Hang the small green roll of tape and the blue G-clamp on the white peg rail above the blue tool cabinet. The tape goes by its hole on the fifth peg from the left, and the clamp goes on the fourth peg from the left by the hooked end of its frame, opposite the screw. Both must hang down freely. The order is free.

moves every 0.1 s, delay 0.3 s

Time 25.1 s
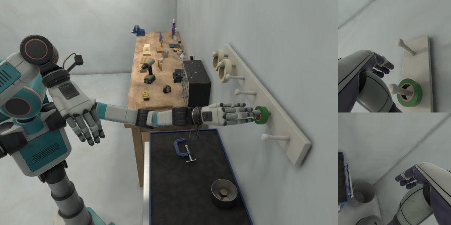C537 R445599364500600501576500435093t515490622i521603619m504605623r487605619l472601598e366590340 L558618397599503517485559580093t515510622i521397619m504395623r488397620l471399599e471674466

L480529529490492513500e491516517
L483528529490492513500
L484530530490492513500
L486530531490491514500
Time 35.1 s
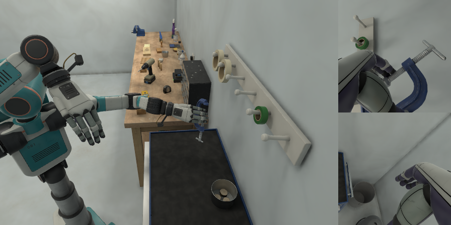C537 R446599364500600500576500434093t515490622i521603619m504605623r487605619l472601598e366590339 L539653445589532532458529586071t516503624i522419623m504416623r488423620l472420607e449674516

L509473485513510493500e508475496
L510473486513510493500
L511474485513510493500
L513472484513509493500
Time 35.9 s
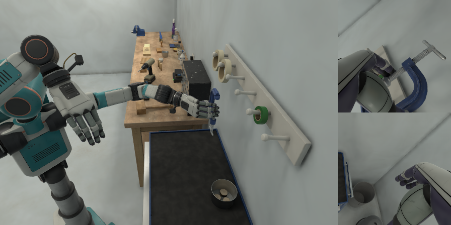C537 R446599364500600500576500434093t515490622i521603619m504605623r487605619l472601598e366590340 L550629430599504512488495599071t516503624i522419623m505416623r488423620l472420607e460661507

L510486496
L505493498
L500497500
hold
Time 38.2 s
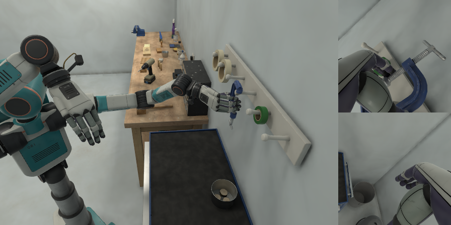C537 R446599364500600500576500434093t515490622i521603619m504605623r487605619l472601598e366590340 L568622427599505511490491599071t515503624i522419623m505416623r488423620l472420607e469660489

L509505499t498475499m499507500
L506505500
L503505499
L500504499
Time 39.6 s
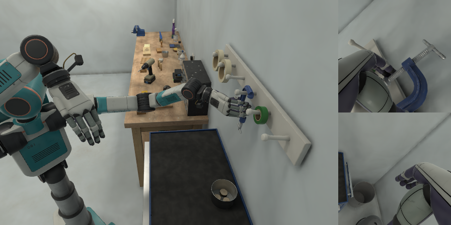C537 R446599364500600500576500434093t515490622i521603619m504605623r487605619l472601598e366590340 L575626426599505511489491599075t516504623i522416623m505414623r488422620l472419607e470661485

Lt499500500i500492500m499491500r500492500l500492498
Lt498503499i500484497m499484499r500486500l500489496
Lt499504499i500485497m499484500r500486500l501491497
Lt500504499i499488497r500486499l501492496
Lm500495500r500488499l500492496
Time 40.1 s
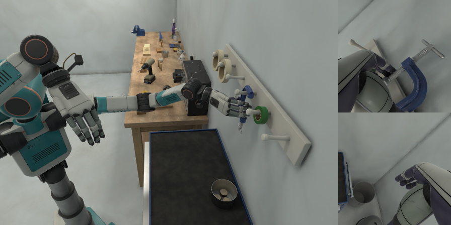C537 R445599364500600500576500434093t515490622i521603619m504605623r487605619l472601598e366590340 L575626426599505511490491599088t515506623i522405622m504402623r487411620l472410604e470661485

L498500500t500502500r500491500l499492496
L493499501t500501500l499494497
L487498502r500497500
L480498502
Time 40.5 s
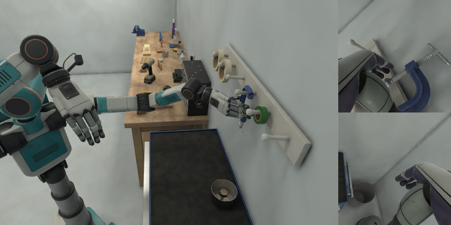C537 R445599364500600500576500434093t515490622i521603619m504605623r487605619l472601598e366590340 L575627426599505511490491599093t515510622i521397619m504395623r487397620l472401600e470661485

L473498500
L467497498
L464497497
L466497498
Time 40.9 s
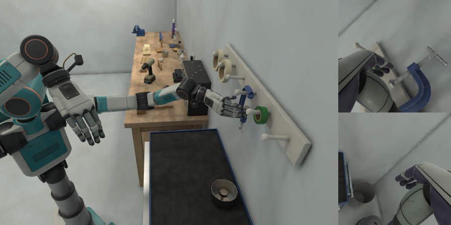C537 R445599364500600500576500434093t515490622i521603619m504605623r487605619l472601598e366590340 L565626426599505511490491599093t515510622i521396619m504395623r487395619l472399598e468662491

L470498498
L475498498
L481499498
L489499499
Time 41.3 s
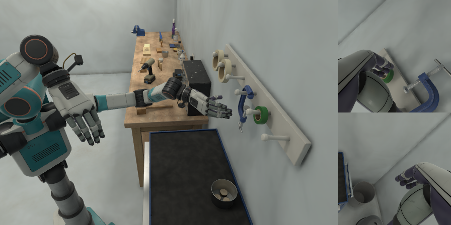C537 R445599364500600500576500434093t515490622i521603619m504605623r487605619l472601598e366590340 L550625425599505511490491599093t515510622i521396619m504395623r487395619l472399598e464662499

hold
hold
hold
hold
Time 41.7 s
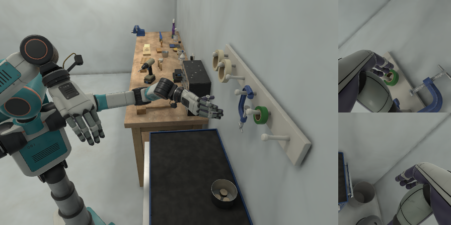C537 R445599364500600500576500435093t515490622i521603619m504605623r487605619l472601598e366590340 L547625424599505511489491599093t515510622i521396619m504395623r487395619l472399598e463662501

hold
hold
hold
hold
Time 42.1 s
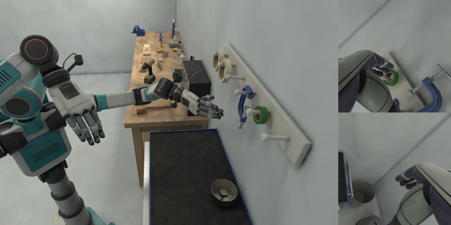C537 R445599364500600500576500434093t515490622i521603619m504605623r487605619l472601598e366590340 L547625424599505511489491599093t515510622i521396619m504395623r487395619l472399598e463662501

hold
hold
hold
hold
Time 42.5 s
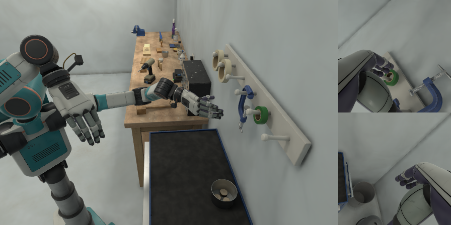C537 R445599364500600500576500434093t515490622i521603619m504605623r487605619l472601598e366590340 L547625424599505511489491599093t515510622i521396619m504395623r487395619l472399598e463662501

hold
hold
hold
hold
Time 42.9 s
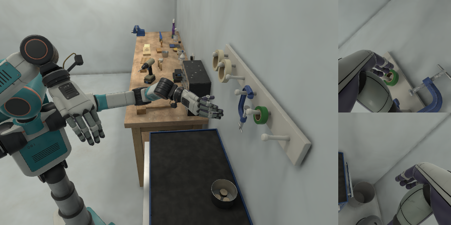C537 R445599364500600500576500434093t515490622i521603619m504605623r487605619l472601598e366590340 L547625424599505511490491599093t515510622i521396619m504395623r487395619l472399598e463662501

hold
hold
hold
hold
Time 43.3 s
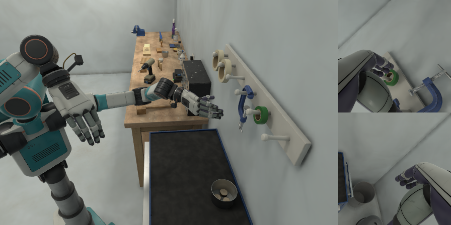C537 R445599364500600500576500434093t515490622i521603619m504605623r487605619l472601598e366590340 L547625424599505511490491599093t515510622i521396619m504395623r487395619l472399598e463662501

done
